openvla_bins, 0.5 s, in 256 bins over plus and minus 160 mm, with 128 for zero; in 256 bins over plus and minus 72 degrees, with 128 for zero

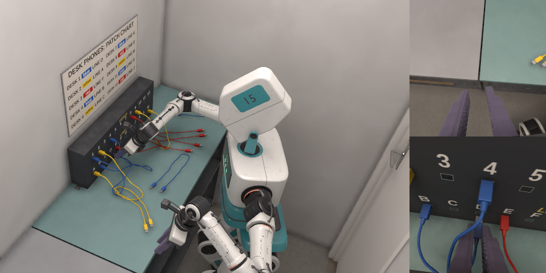R -394 83 1964, -63 41 66, 37 -59 72, 13. L -152 373 1459, -51 60 62, 16 -64 75, 28. Camera 1472, 12 -74 -66

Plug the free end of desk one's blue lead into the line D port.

120 127 129 128 128 128 0 128 128 128 128 128 128 55
